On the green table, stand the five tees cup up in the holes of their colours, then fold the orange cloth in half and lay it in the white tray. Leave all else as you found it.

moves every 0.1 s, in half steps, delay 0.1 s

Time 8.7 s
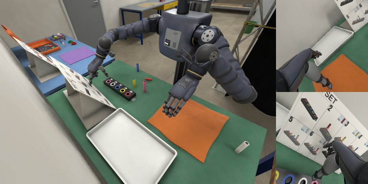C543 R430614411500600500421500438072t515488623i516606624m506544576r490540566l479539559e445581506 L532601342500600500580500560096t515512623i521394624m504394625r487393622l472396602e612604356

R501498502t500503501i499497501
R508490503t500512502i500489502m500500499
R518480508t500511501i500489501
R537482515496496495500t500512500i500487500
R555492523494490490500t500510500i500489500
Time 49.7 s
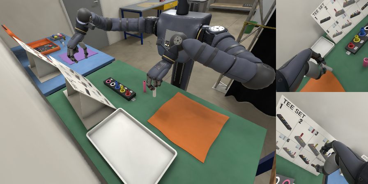C543 R410582421500600501424500435046t515517624i523577625m506577625r490540566l479539560e436563512 L511600374500600500586500551007t515465623i524443625m506441625r490457556l478458551e603572347

L417496567501510502500
L416494565501512502500
L416494565498512501500
L416496565498510501500
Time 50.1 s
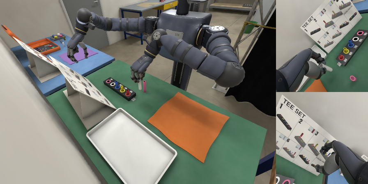C543 R410582421500600501424500435046t515517624i523577625m506577625r490540566l479539560e436563512 L492599388500600500590500544007t515465623i524443625m506441625r490457556l478458551e579571349

L416496565501510502500
L417494564501510502500e415486545
L417494564501510502500e418484550
L416496565499510503500e421490555
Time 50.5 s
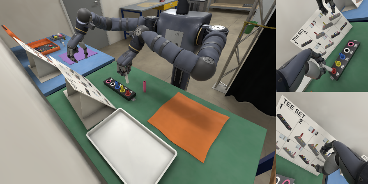C543 R410582421500600501424500435046t515517624i523577625m506577625r490540566l479539560e436562512 L473597403501600500593499537007t515465623i524443625m506441625r490457556l478458551e557569358

L416498565499508503500e425492561
L417500564501508502500e428494567
L424518560501508502500e441488561
L433538552499506503500e457470551
